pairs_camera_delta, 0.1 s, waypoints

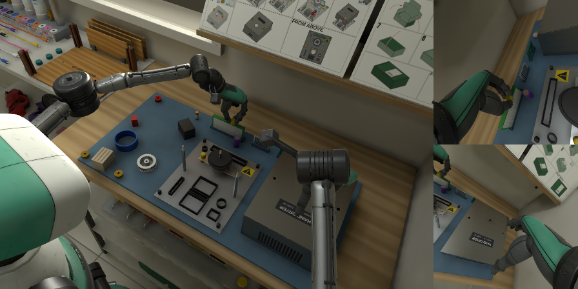R 201 97 663, -3 67 74, 65 -55 52, 96, tips 15 -12 123, 21 106 124, 4 106 125, -13 107 122, -28 104 102. L 53 -82 1028, -3 67 74, -97 17 -20, 8, tips 15 -34 124, 24 -57 126, 7 -56 125, -10 -43 56, -22 -42 51. Base. Camera 811, 4 -66 -75

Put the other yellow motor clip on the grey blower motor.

R: position x=+0 y=+0 z=+0 rotation rx=+0.2 ry=+0.3 rz=-0.1 thumb thumb_x=+0 thumb_y=+0 thumb_z=+0 index index_x=+0 index_y=+0 index_z=+0 ring ring_x=+0 ring_y=+0 ring_z=+0 | L: position x=+1 y=+30 z=-25 rotation rx=-0.1 ry=-2.1 rz=-2.1 grip=-8 thumb thumb_x=+1 thumb_y=-11 thumb_z=-4 index index_x=-1 index_y=+7 index_z=-2 middle middle_x=+0 middle_y=+5 middle_z=-2 ring ring_x=+0 ring_y=+0 ring_z=+0 little little_x=+1 little_y=+2 little_z=+1 | base forward=+0 left=+0 turn_left=+0.0
